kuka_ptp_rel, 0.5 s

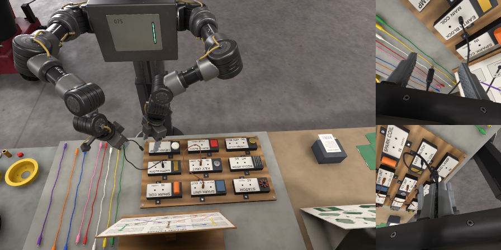R joints 103 5 -113 67 -67 41 21, 566 -40 305, -27 26 -93, -70 -71 0, 3. L joints 98 15 -114 106 -52 -9 124, 514 44 217, 18 -26 -95, 81 58 0, 70. Torso joints 905. Base. Camera 1060 174 1032, -61 3 -79, 5 100 0

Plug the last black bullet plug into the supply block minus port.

R: PTP_REL {A1 -0.02, A2 0.14, A3 -0.03, A4 0.03, A5 0.03, A6 0.02, A7 -0.10}
R: GRIP(0.0)
L: PTP_REL {A1 0.28, A2 -3.25, A3 0.63, A4 -3.62, A5 -1.55, A6 2.65, A7 0.61}
L: GRIP(44.1)
